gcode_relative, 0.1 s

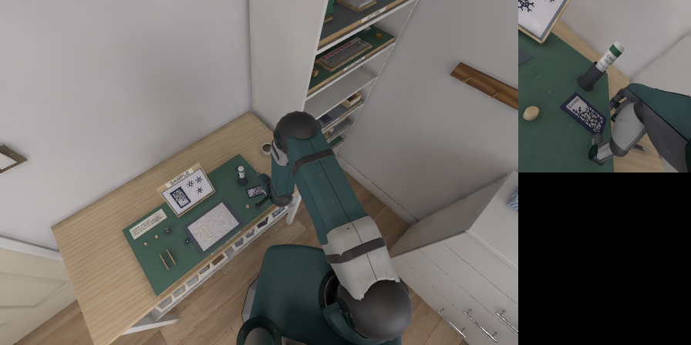R 450 289 39, 10 7 -99, 82 57 12, 34, tips 15 13 110, 16 80 110, 6 43 74. Base. Camera 5 190 971, 49 13 -86, 25 -97 0

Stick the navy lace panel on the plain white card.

G91 G1 X-4.7 Y5.5 Z0.5 A-1.0 B1.5 C0.8 S33.9
